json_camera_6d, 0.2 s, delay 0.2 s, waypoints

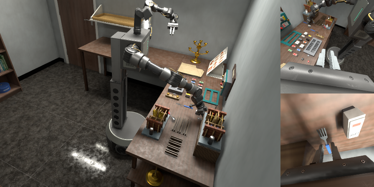R 557 212 1534, 43 83 34, 39 -52 76, 24. L 336 -639 1904, -18 94 -29, -98 -14 14, 15. Base. Camera 1063, 6 -81 -58
{"right": {"position": [0.557, 0.212, 1.534], "rotation": [-0.811, 0.196, 0.551, 0.392, -0.517, 0.761], "gripper": 0.024}, "left": {"position": [0.336, -0.639, 1.904], "rotation": [-0.093, -0.307, -0.947, -0.979, -0.144, 0.142], "gripper": 0.015}, "base": [0.000, 0.000, 0.000]}

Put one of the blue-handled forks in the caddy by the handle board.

{"right": {"position": [0.557, 0.223, 1.538], "rotation": [-0.811, 0.194, 0.552, 0.392, -0.519, 0.759], "gripper": 0.024}, "left": {"position": [0.336, -0.639, 1.903], "rotation": [-0.093, -0.307, -0.947, -0.981, -0.136, 0.140], "gripper": 0.015}, "base": [0.000, 0.000, 0.001]}
